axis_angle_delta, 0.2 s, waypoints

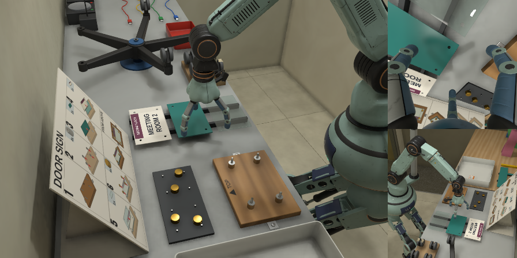R 451 147 76, -1 0 -100, -44 90 0, 134, tips 0 -76 147, 65 37 147, -65 38 147. Base. Camera 330 965 724, 14 -76 -64, -98 -18 1

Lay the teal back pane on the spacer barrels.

position: 3.8 -5.4 -0.8; rotation: -0.24 -0.02 0.97 1.9; gripper: 13.5; thumb: 0.0 0.0 0.0; index: 0.0 0.0 -0.1; middle: 0.0 0.0 -0.1
base: -0.1 0.0 0.0
